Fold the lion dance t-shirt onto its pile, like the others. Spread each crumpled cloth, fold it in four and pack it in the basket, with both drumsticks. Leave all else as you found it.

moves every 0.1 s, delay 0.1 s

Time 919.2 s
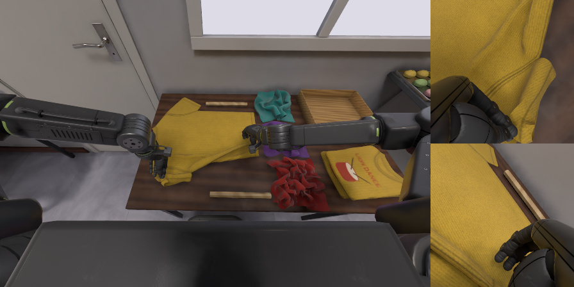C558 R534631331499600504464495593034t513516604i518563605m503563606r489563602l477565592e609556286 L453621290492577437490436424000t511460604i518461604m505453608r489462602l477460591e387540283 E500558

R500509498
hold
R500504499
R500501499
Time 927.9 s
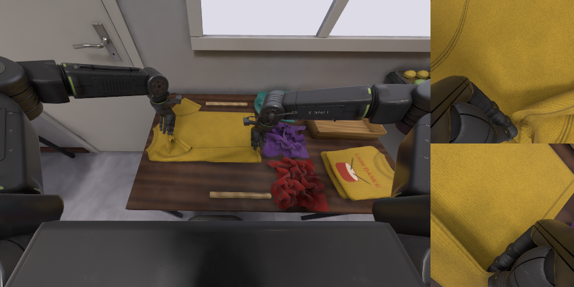C558 R539627322501582443499557582000t513536605i519544606m503540606r489539602l477540592e601548293 L454620335491572431491431429000t511460603i518461604m505453608r489462602l477460591e404542299 E500558

R501508506497500500500 L500522512496500501500
R501508505497500500500 L500521510496500501500
R500507505497500500500 L500519508497500501500
R500506504 L500517506e515513509
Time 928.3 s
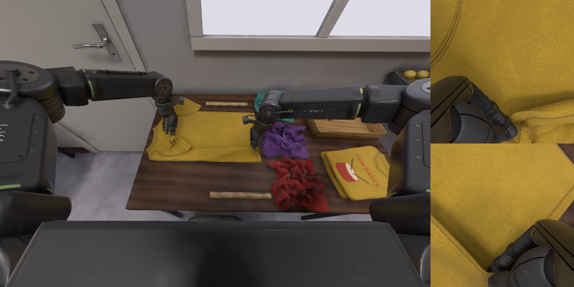C558 R539630324501580440499560580000t513536605i519544606m503540606r489539602l477540592e599549295 L454627339491568427492427432000t511460603i518461604m505453608r489462602l477460591e409547303 E500558

R500504502 L500512503499500500500e512507507
R500502500499500500500 L500507501499500500500e508503504
Le503502501
hold
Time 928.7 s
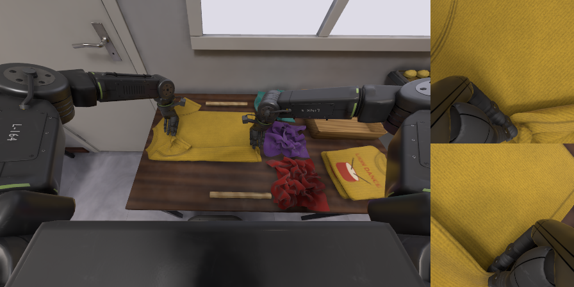C558 R539631325501579439499561579000t513536605i519544606m503540606r489539602l477540592e598550295 L454630340491567426492425434000t511460603i518461604m505453608r489462602l477460591e412549304 E500558

hold
hold
R500500501503500500500 L500499501502500500500
R500500502505500500500 L500499503504500500500
R500500504508500500500 L500499505506500499500
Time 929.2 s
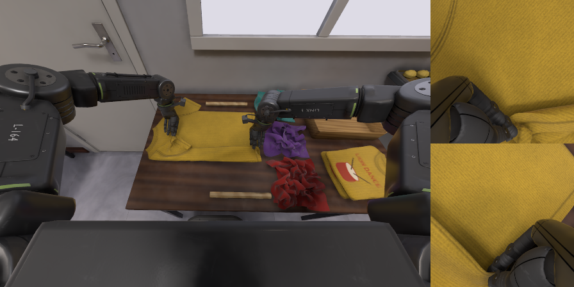C558 R539631325501579439498561579000t513536605i519544606m503540606r489539602l477540592e598550295 L454630340491567426492425434000t511460603i518461604m505453608r489462602l477460591e413550304 E500558

R500500505511500500500 L500499505507500499500
R500500505512500500500 L500499506508500499500
R500500505513500500500 L499498507508500499500
R500500505512500500500 L499498506508500499500
